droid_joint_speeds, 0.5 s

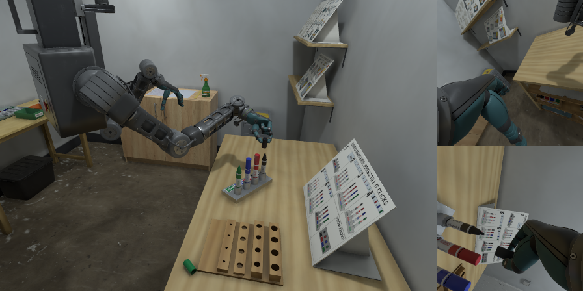R joints 39 0 -1 70 -71 -96 -4, 582 -442 228, -57 -71 -41, 78 -62 -1, 8, tips 15 30 124, 15 62 125, 7 45 63, -10 42 56. L joints 20 -7 -27 128 -16 -115 18, 454 70 270, 0 0 -100, -100 0 0, 96, tips 15 12 123, 21 -106 124, 4 -106 125, -13 -107 122. Torso joints 418. Camera -189 -1026 669, 59 67 -44, 76 -65 2

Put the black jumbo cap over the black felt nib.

[-0.22, 0.26, -0.38, 0.17, 0.38, 0.22, -0.03, 1.00, 0.000, 0.000, 0.000, 0.000, 0.000, 0.000, 0.000, 0.000, 0.000, 0.000, 0.000, 0.000, 0.00, 0.00, 0.00, 0.00, 0.00, 0.00, 0.00, 0.00, 0.000, 0.000, 0.000, 0.000, 0.000, 0.000, 0.000, 0.000, 0.000, 0.000, 0.000, 0.000, 0.000]
